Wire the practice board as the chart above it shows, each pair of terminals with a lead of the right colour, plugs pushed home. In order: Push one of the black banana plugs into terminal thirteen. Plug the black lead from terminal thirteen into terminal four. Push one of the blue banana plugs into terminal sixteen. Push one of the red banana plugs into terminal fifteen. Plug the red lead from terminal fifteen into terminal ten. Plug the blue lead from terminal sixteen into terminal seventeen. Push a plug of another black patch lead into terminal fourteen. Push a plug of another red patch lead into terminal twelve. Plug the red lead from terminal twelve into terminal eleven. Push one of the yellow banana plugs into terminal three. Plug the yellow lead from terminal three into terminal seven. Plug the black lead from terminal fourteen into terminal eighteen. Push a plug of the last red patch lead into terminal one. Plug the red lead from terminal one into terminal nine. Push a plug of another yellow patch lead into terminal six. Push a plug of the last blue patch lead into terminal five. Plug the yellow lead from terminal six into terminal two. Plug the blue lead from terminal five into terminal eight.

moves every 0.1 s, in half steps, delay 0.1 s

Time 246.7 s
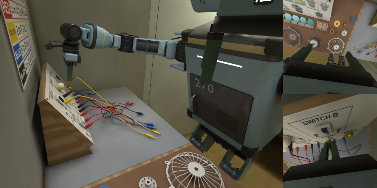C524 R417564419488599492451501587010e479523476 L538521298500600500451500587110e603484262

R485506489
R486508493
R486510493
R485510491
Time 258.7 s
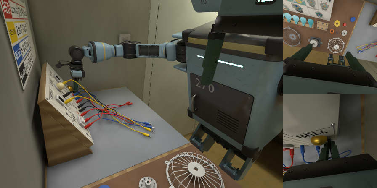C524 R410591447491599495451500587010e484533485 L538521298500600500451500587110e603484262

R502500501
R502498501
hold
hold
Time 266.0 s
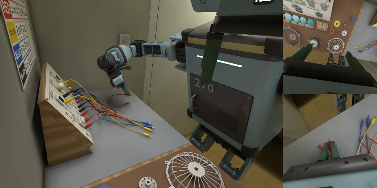C524 R488586439553584507513501401010e496531502 L538521298500600500451500587110e603484262

R479442427501572510500
R474448426503572512500
R472452425503572512500
R472454425505572511500e486486485
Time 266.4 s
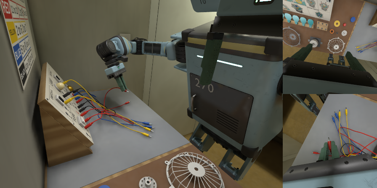C524 R483573423543589482459501409010e496528502 L538521298500600500451500587110e603484262

R472456423506572509500
R469460421506572509500
R467466422508574508500
R465466422510572506500
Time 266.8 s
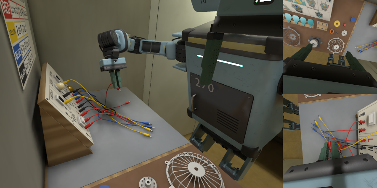C524 R476564406522592468418501443010e491526496 L538521298500600500451500587110e603484262

R465468422509572504500e458486434
R465474422509574504500e458480426
R465478422511572503500
R463482423511572501500
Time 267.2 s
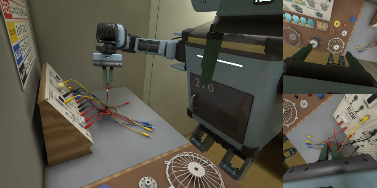C524 R469558389502595469400501494010e482524482 L538521298500600500451500587110e603484262

R463486423510574499500
R463494423510574497500
R461502423509572496500e481480397
R458514428509572494500
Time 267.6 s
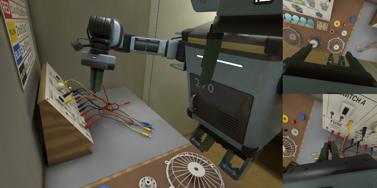C524 R461556372490597480412501547010e475520461 L538521298500600500451500587110e603484262

R461524436507570494500
R469530454505558495500
R476530473503544497500
R484524488501526498500
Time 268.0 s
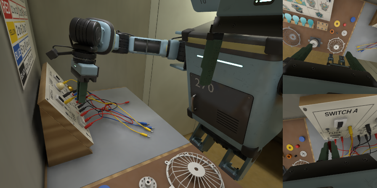C524 R453561359488599491443501582010e473519441 L538521298500600500451500587110e603484262

R492516494501512498500
R497508497
R498504499
hold
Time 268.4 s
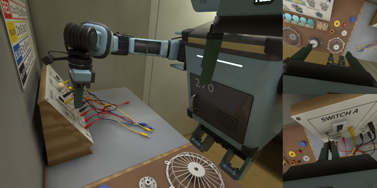C524 R452564358489599493451501587010e474521437 L538521298500600500451500587110e603484262

hold
hold
hold
hold
R497502497499500502500
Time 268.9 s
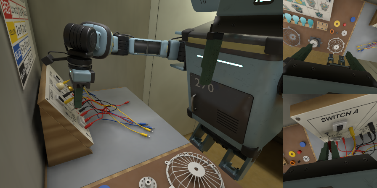C524 R451564358489599493450501587010e474521437 L538521298500600500451500587110e603484262

R492504494
R491506490499502502500
R491506490499502502500
R490508492499500502500
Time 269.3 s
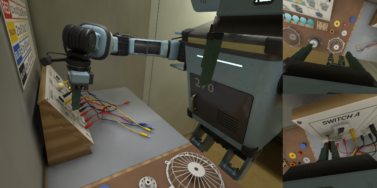C524 R450565357487599492451501587010e474521436 L538521298500600500451500587110e603484262

R488508493
R487508491
R485510491
R481512490
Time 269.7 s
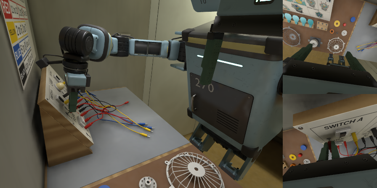C524 R448567355487599492451501587010e474522434 L538521298500600500451500587110e603484262

R481514490
R483512492
hold
R496504499
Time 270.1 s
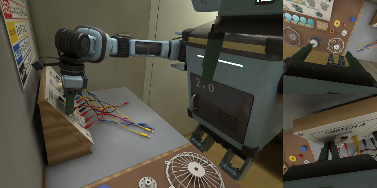C524 R446568354487599492451501587010e474523432 L538521298500600500451500587110e603484262

R501500502
hold
R501498502
hold
